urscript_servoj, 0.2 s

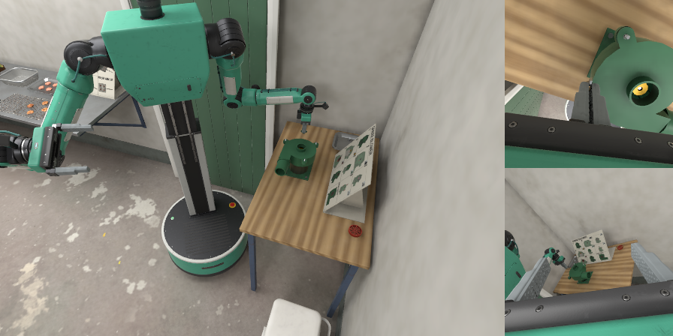R joints 19 37 7 118 -62 79 -19, 481 -227 646, 9 99 -11, 91 -13 -40, 110. L joints -28 2 71 109 27 -99 4, 50 614 197, 0 0 -100, 92 -39 0, 2. Torso joints 919. Base. Camera 1149 67 1151, -68 16 -72, 25 97 -2
servoj([0.3252, 0.6516, 0.1172, 2.0563, -1.0856, 1.3869, -0.3395]) # right
rq_move(0) # right
servoj([-0.4823, 0.0309, 1.2325, 1.8999, 0.4753, -1.7339, 0.0665]) # left
rq_move(249) # left
set_torso([0.919])
set_base([0.000, 0.000, 0.0000])

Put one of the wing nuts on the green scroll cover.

servoj([0.3271, 0.6509, 0.1138, 2.0597, -1.0890, 1.3841, -0.3360]) # right
servoj([-0.4816, 0.0338, 1.2329, 1.8946, 0.4763, -1.7331, 0.0652]) # left
rq_move(255) # left
set_base([0.001, -0.047, 0.0019])
